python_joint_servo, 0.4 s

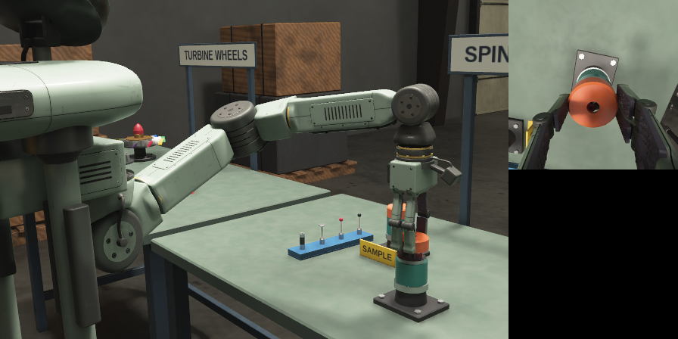R joints -5 113 86 80 68 97 11, 667 -347 138, 0 0 -100, -100 -2 0, 57. Torso joints 606. Base. Camera -276 -879 502, 69 69 -21, 70 -71 -3
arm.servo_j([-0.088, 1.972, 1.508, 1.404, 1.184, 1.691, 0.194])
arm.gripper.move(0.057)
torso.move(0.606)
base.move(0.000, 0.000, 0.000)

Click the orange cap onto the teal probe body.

arm.servo_j([-0.094, 1.955, 1.520, 1.425, 1.197, 1.671, 0.186])
arm.gripper.move(0.048)
